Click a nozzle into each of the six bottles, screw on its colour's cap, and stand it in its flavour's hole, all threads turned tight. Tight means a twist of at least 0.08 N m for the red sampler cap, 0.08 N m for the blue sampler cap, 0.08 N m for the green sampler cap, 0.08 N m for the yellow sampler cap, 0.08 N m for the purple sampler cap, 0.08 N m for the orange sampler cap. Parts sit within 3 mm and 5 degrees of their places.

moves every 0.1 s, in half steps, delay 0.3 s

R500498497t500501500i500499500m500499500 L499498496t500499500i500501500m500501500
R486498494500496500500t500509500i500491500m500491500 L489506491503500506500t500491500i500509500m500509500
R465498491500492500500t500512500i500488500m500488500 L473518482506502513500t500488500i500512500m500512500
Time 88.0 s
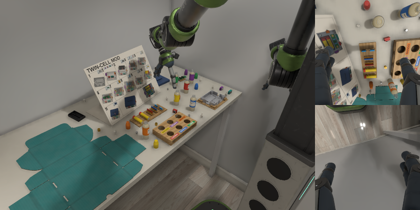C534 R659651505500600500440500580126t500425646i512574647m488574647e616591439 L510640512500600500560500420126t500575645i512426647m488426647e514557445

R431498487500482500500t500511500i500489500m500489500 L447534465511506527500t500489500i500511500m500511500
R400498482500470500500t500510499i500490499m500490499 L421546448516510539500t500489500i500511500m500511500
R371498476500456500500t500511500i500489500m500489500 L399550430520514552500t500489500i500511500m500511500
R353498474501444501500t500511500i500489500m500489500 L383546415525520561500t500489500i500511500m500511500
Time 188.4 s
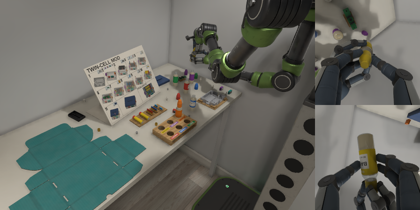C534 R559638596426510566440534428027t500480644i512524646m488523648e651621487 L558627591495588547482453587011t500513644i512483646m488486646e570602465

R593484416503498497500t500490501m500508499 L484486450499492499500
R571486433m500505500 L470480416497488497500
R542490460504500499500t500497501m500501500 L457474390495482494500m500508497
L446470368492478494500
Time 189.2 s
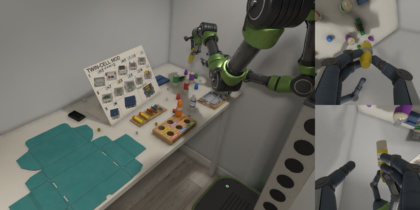C534 R575636582425510566441535427049t500467646i512533646m488533647e666618472 L552623576494589544475456586012t500514644i512483646m488486646e569609455

R429500564 L436488334484458488500
R416502574 L435492335484456488500
R413502576 L435496335482454486500
R426500567 L435498335481450488500
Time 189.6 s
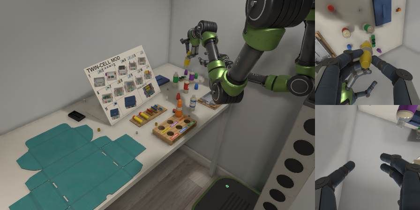C534 R571636585425510566441536428050t500466645i512533646m488533647e662619476 L543620553492592537458463583011t500514644i512484646m488487645e568615442

R442500552 L438498335479446486500
R466498531 L438498335479448486500
R484498515 L438502335481450485500
L436510337482454486500
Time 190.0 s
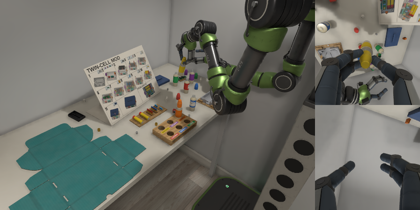C534 R558637597425509566441536428050t500466645i512533646m488533647e650621488 L533619528491596527437473573011t500514644i512484646m488487645e568618430

L436524337482456486500
L437540341482458489500
L438556345482460489500
L441570351483462491500
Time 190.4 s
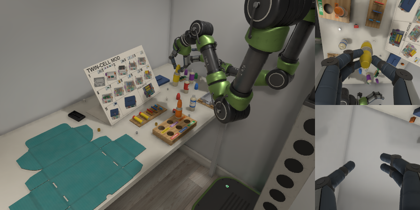C534 R554637601425510566441536428050t500466645i512533646m488533647e646621492 L523619503492598516419485556011t500514644i512484646m488487645e568620421

L444580357486466491500
L449582369489472494500
L456578383492478494500
L468570413494484497500
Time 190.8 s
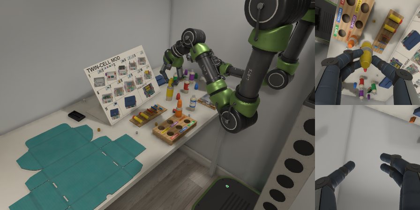C534 R554637601425510566441536428050t500466645i512533646m488533647e646621492 L513627479496600506408494538011t500514644i512484646m488487645e572621411

L480560442496490498500
L490540468
L497522484
hold
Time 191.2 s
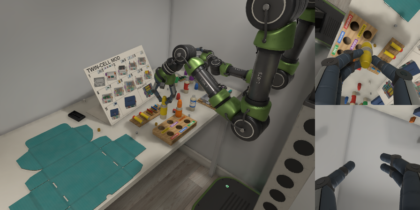C534 R554637601425510566441536428050t500466645i512533646m488533647e646621492 L506639461500600501403500526011t500514644i512484646m488487645e580621403

Lm500512496
hold
hold
hold
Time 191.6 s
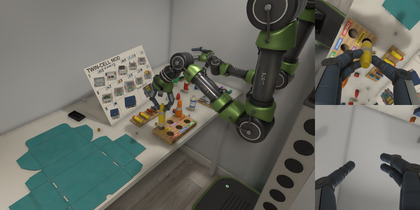C534 R554637601425510566441536428050t500466645i512533646m488533647e646621492 L504644457500600500403500524011t500514644i512484646m488487645e583620401

hold
R503500500
L501498501
hold
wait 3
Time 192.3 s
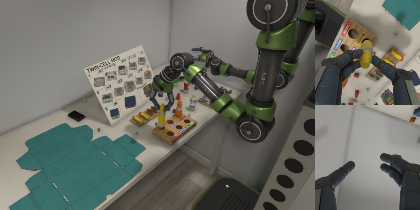C534 R554637601425510566441536428050t500466645i512533646m488533647e646621492 L504644457500600500403500524011t500513644i512484646m488486646e583620401

L503502500496500498500
L503506500493500495500
L503512503
L501516501
L503518500
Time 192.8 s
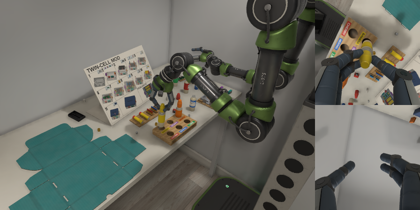C534 R554637601425510566441536428050t500466645i512533646m488533647e646621492 L505644457500600499403500524011t500513644i512484646m488486646e582620401

L501516499
L503516497
R501498499 L501518499
L501520499
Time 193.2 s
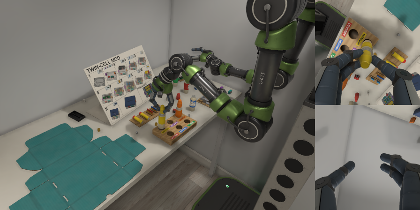C534 R554637601425510566441536428050t500466645i512533646m488533647e646621492 L505647458502600497403503524011t500513644i512484646m488486646e581621402

L501524499
L501524499
L501522499
L501516499
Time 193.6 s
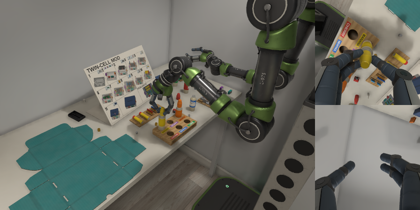C534 R554637601425510566441536428050t500466645i512533646m488533647e646621492 L505650458502600497403503524011t500513644i512484646m488486646e582620401

L501512499
hold
hold
hold
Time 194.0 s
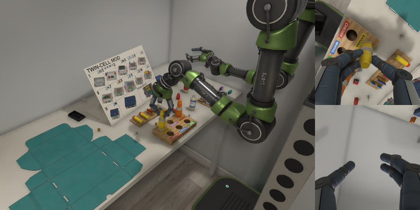C534 R554637601425510566441536428050t500466645i512533646m488533647e646621492 L505653458502600497403503524011t500513644i512484646m488486646e583620400

R501498477496494498500 L501502499499502501500t500487494i500514495m500509496
R501498450492488497500 Lt500495499i500505499m500503499
R503498417482474492500 L501502499500504500500t500501500i500499500m500499500
R504498394475462487500 L501500499500504500500t500502500i500498500m500498500
R502496395475458487500 L500498497t500503500i500497500m500497500
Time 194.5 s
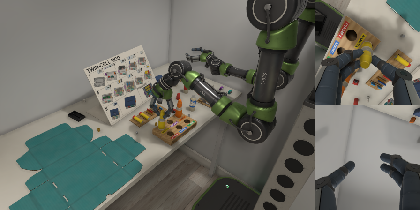C534 R554637601425510566441536427050t500466645i512533646m488533647e646621492 L505654458502600497403503524011t500514644i512484646m488486646e583620400

R502494409478460490500 L501492499500500500500t500504500i500497500m500496500
R502494425482466492500 L501488499i500497500
R502494434482468492500 L500484500500496500500i500499500
R502496436482470492500 L501484499i500501500m500498500
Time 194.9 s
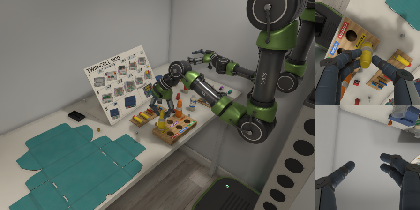C534 R554638587417521552455529416050t500466645i512533646m488533647e654621484 L505654458502600496403503526016t500516645i512481646m488484646e583620400

R502498439482470492500 L501482499t500502500i500501500
R502504439483470493500 L501476499m500498500
R502508439485470492500 L501472499
R500512441483470491500 L501470499t500502500
